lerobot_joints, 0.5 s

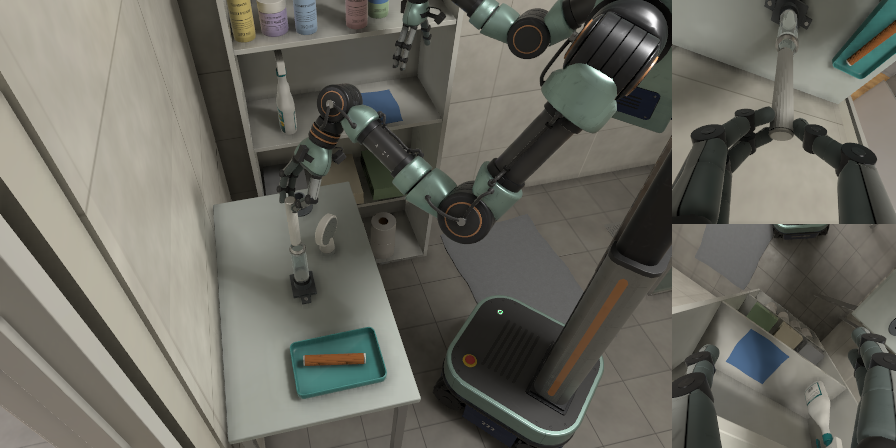R joints 43 -12 72 -10 -115 -86, 605 -141 332, 0 0 -100, 0 100 0, 126, tips 0 -75 146, 12 74 147, -12 74 147. L joints 15 25 101 -6 -103 -25, 522 477 306, 19 50 -84, -94 33 -2, 16, tips 0 16 145, 12 -17 146, -12 -17 146. Torso joints 918. Base. Camera -27 1001 1069, 43 -51 -74, -80 -60 -4
{"right_j1.pos": 42.9, "right_j2.pos": -12.4, "right_j3.pos": 72.2, "right_j4.pos": -10.1, "right_j5.pos": -115.4, "right_j6.pos": -85.9, "right_grip.pos": 100, "right_thumb_x.pos": 0.0, "right_thumb_y.pos": -74.9, "right_thumb_z.pos": 145.6, "right_index_x.pos": 11.5, "right_index_y.pos": 73.6, "right_index_z.pos": 146.7, "right_middle_x.pos": -11.5, "right_middle_y.pos": 73.6, "right_middle_z.pos": 146.7, "left_j1.pos": 15.4, "left_j2.pos": 24.7, "left_j3.pos": 100.9, "left_j4.pos": -5.6, "left_j5.pos": -102.9, "left_j6.pos": -25.0, "left_grip.pos": 12, "left_thumb_x.pos": 0.0, "left_thumb_y.pos": 15.8, "left_thumb_z.pos": 144.7, "left_index_x.pos": 11.5, "left_index_y.pos": -16.8, "left_index_z.pos": 146.0, "left_middle_x.pos": -11.5, "left_middle_y.pos": -16.8, "left_middle_z.pos": 146.2, "t1.pos": 918.4, "forward.pos": 0.0, "left.pos": 0.0, "turn_left.pos": 0.0}

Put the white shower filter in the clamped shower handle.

{"right_j1.pos": 42.9, "right_j2.pos": -12.4, "right_j3.pos": 72.3, "right_j4.pos": -10.1, "right_j5.pos": -115.4, "right_j6.pos": -85.9, "right_grip.pos": 100, "right_thumb_x.pos": 0.0, "right_thumb_y.pos": -74.9, "right_thumb_z.pos": 145.6, "right_index_x.pos": 11.5, "right_index_y.pos": 73.6, "right_index_z.pos": 146.8, "right_middle_x.pos": -11.5, "right_middle_y.pos": 73.6, "right_middle_z.pos": 146.8, "left_j1.pos": 14.1, "left_j2.pos": 24.0, "left_j3.pos": 97.7, "left_j4.pos": -5.4, "left_j5.pos": -99.1, "left_j6.pos": -24.1, "left_grip.pos": 1, "left_thumb_x.pos": 0.0, "left_thumb_y.pos": 3.0, "left_thumb_z.pos": 139.6, "left_index_x.pos": 11.5, "left_index_y.pos": -7.3, "left_index_z.pos": 142.9, "left_middle_x.pos": -11.5, "left_middle_y.pos": -6.1, "left_middle_z.pos": 142.1, "t1.pos": 918.4, "forward.pos": 0.1, "left.pos": 0.0, "turn_left.pos": 0.0}
